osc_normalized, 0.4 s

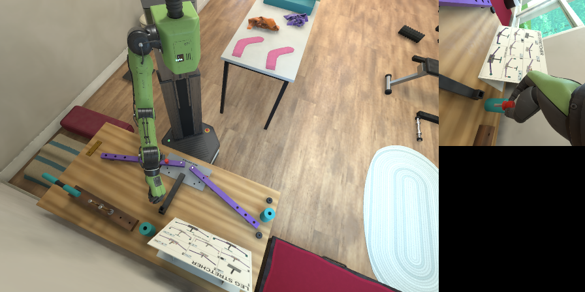R 628 -313 178, 22 -56 -80, 92 39 -1, 7, tips 15 31 124, 16 61 125, 7 45 63, -10 42 56. Base. Camera 939 -154 1139, -44 21 -88, 34 94 5

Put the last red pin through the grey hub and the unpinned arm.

[0.001, 0.031, 0.011, 0.006, -0.002, 0.011, 1.00, 0.006, 0.004, -0.003, 0.000, 0.000, 0.000, 0.000, 0.000, 0.000, 0.000, 0.008, -0.004, 0.000, 0.000, 0.000]
